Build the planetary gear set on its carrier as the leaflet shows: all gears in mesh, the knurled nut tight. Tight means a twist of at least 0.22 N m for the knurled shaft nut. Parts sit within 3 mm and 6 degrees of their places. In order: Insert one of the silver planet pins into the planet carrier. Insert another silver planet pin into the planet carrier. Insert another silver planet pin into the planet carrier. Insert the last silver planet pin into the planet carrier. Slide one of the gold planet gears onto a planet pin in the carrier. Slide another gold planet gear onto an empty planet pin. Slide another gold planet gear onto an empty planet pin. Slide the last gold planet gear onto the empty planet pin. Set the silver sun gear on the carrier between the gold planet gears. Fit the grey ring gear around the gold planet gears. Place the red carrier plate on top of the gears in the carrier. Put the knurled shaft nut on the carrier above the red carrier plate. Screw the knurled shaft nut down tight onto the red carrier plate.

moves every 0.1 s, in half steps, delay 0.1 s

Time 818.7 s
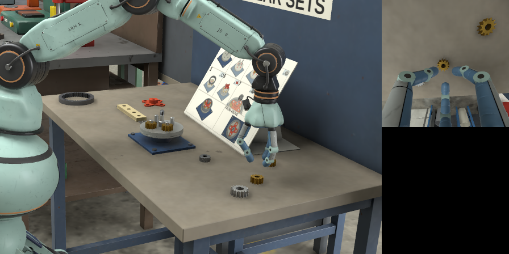C518 R547638611500600500599500490037t500473646i522513646m477513646e470541630

R496544501
R498538500500502500500
R500528500
R500516500
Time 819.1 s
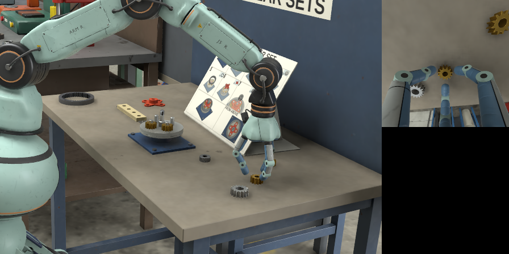C518 R546647611500600500599500487042t500471646i525515646m475514646e471545630

hold
hold
hold
Rt500504500i497498500m504498500
hold
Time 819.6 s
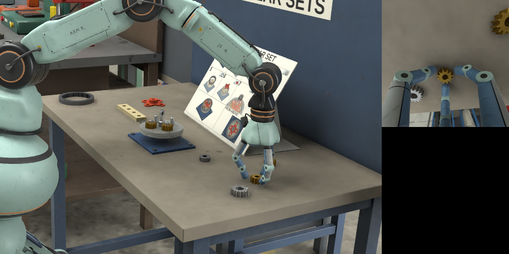C518 R546648611500600500599500487042t500471646i525515646m475514646e472545630

Ri497498500
Rt500504500i497498500m504498500
Ri497498500m504498500
Rt500504500i497498500
